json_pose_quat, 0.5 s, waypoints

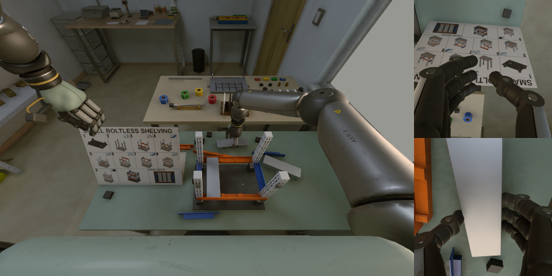R 628 -150 775, 0 0 -100, 100 10 0, 49, tips 0 -35 144, 23 32 146, 0 32 147, -23 32 147. L 433 370 1118, 0 0 -100, 2 100 0, 17, tips 0 18 145, 23 -16 146, 0 -16 147, -23 -16 146. Base. Head 0 52. Camera 131 1 1444, 62 0 -79, 0 -100 0
{"right": {"position": [0.628, -0.150, 0.775], "rotation": [0.001, 0.672, 0.741, -0.002], "gripper": 0.049, "thumb": [0.000, -0.035, 0.144], "index": [0.023, 0.032, 0.146], "middle": [0.000, 0.032, 0.147], "ring": [-0.023, 0.032, 0.147]}, "left": {"position": [0.433, 0.370, 1.118], "rotation": [0.001, -0.009, -1.000, 0.000], "gripper": 0.017, "thumb": [0.000, 0.018, 0.145], "index": [0.023, -0.016, 0.146], "middle": [0.000, -0.016, 0.147], "ring": [-0.023, -0.016, 0.146]}, "base": [0.000, 0.000, 0.000], "head": [-0.001, 0.901]}

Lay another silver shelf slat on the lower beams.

{"right": {"position": [0.628, -0.150, 0.805], "gripper": 0.034, "thumb": [0.000, -0.008, 0.136], "index": [0.023, 0.015, 0.142], "middle": [0.000, 0.015, 0.143], "ring": [-0.023, 0.015, 0.143]}, "left": {"position": [0.433, 0.370, 1.119], "rotation": [0.001, -0.009, -1.000, -0.001], "index": [0.023, -0.017, 0.146], "ring": [-0.023, -0.016, 0.147]}}
